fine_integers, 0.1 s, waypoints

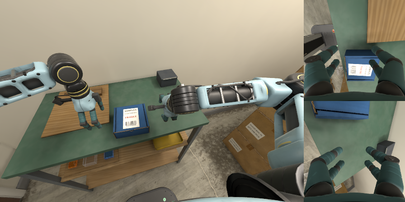R 432 -166 124, 57 -4 -82, 82 -6 57, 51, tips 18 -33 131, 19 33 131, -19 33 131, -19 -33 131. L 445 134 143, 1 0 -100, 100 -7 1, 75, tips 19 46 131, 19 -45 131, -19 -45 131, -19 45 131. Base. Head -15 47. Camera 130 -18 522, 66 -18 -73, -26 -97 0
43234,-16572,12407,19300,17968,5633,5066,1836,-3345,13146,1857,3341,13144,-1857,3319,13104,-1857,-3292,13121,44507,13429,14319,22916,21387,11,7451,1856,4564,13121,1857,-4507,13120,-1857,-4522,13102,-1857,4506,13111,0,0,0,-2589,8147

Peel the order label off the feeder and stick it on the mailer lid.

43294,-16759,12353,19321,17971,5647,5049,1836,-3351,13142,1857,3353,13137,-1857,3330,13096,-1857,-3348,13109,44569,13425,14369,22900,21380,110,7504,1856,4582,13040,1857,-4602,13071,-1857,-4557,13100,-1857,4568,13063,1,0,2,-2579,8147
